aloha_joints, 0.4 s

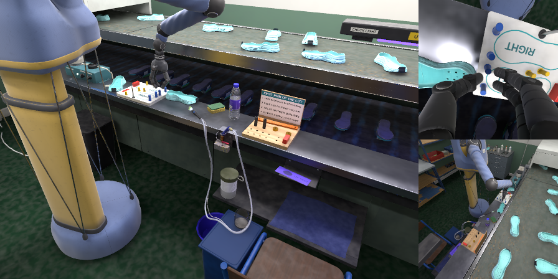R joints 68 51 -104 113 -62 -22 62, 557 -259 838, -2 8 -100, 8 99 8, 20, tips 0 -22 176, 15 21 178, -15 20 178. Torso joints 912. Base. Camera -1010 -1080 1562, 80 24 -55, 30 -95 1
[1.185, 0.895, -1.819, 1.975, -1.082, -0.380, 1.075, 0.13, 0.000, -0.022, 0.176, 0.015, 0.021, 0.178, -0.015, 0.020, 0.178, 0.912, 0.000, 0.000, 0.000]

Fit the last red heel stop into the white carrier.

[1.193, 0.908, -1.815, 1.991, -1.094, -0.376, 1.080, 0.21, 0.000, -0.029, 0.176, 0.015, 0.027, 0.178, -0.015, 0.027, 0.178, 0.912, 0.000, 0.000, 0.000]
